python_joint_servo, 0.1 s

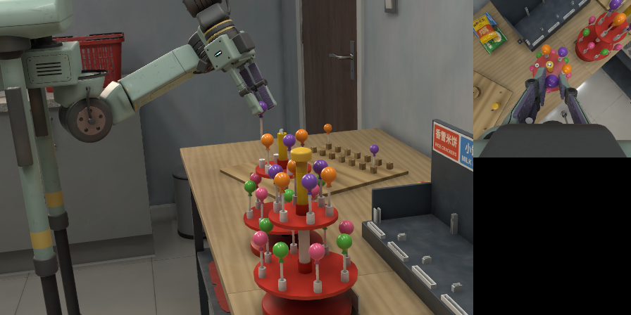R joints -18 109 59 111 86 95 123, 590 -337 299, 37 -32 -87, -66 -75 -1, 22. Torso joints 621. Base. Camera 358 -1520 544, 14 95 -28, 98 -17 -6
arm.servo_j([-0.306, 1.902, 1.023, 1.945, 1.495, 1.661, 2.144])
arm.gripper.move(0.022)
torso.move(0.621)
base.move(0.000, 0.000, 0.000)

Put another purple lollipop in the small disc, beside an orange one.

arm.servo_j([-0.303, 1.885, 1.045, 1.979, 1.513, 1.639, 2.124])
arm.gripper.move(0.017)
